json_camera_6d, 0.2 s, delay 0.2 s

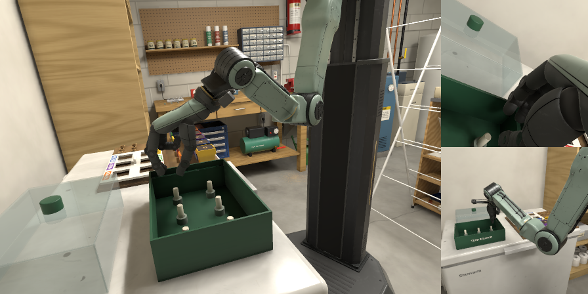R -114 47 565, -9 96 28, -100 -10 -1, 23, tips 19 35 149, 31 77 150, 8 77 150, -14 49 80. Base. Camera 297, -8 -95 -30
{"arm": {"position": [-0.114, 0.047, 0.565], "rotation": [-0.021, 0.279, -0.960, -0.995, -0.095, -0.005], "gripper": 0.023, "thumb": [0.019, 0.035, 0.149], "index": [0.031, 0.077, 0.150], "middle": [0.008, 0.077, 0.150], "ring": [-0.014, 0.049, 0.080]}, "base": [0.000, 0.000, 0.000]}

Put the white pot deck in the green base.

{"arm": {"position": [-0.172, 0.012, 0.635], "rotation": [0.076, 0.283, -0.956, -0.997, -0.010, -0.083], "gripper": 0.023, "thumb": [0.019, 0.035, 0.149], "index": [0.031, 0.077, 0.150], "middle": [0.008, 0.078, 0.150], "ring": [-0.014, 0.049, 0.080]}, "base": [0.000, 0.000, 0.000]}
